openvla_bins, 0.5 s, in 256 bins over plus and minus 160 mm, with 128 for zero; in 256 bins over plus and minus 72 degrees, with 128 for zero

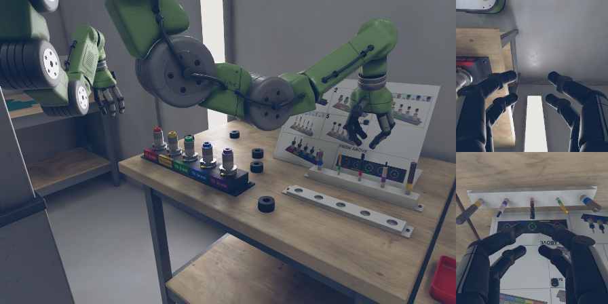R 365 -34 783, 20 81 55, -75 -23 62, 17, tips 18 -17 146, 18 17 146, -18 17 147, -18 -17 147. L -428 -153 1113, 13 87 47, -74 -23 63, 42, tips 18 29 146, 18 -29 146, -18 -29 147, -18 29 147. Base. Camera 425, -4 -92 -38

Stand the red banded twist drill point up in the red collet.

128 135 131 128 128 128 35 128 128 128 128 128 128 128 128 128 128 128 128 128 128 128 128 128 128 86 128 128 128 128 128 128 128 128 128 128 128 128 128 128 128
